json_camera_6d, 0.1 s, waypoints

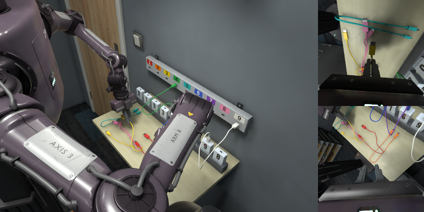R 15 157 758, -27 50 83, 95 29 13, 22. L -145 65 1060, 17 86 48, 73 -43 52, 2. Base. Camera 796, 0 -77 -63
{"right": {"position": [0.015, 0.157, 0.758], "rotation": [0.172, -0.818, 0.549, 0.948, 0.289, 0.134], "gripper": 0.022}, "left": {"position": [-0.145, 0.065, 1.060], "rotation": [-0.661, -0.263, 0.703, 0.732, -0.435, 0.525], "gripper": 0.002}, "base": [0.000, 0.000, 0.000]}

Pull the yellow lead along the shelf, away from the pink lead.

{"right": {"position": [0.015, 0.156, 0.758], "rotation": [0.172, -0.818, 0.549, 0.948, 0.289, 0.134], "gripper": 0.022}, "left": {"position": [-0.115, 0.060, 1.078], "rotation": [-0.654, -0.268, 0.707, 0.738, -0.430, 0.520], "gripper": 0.000}, "base": [0.000, 0.000, 0.000]}
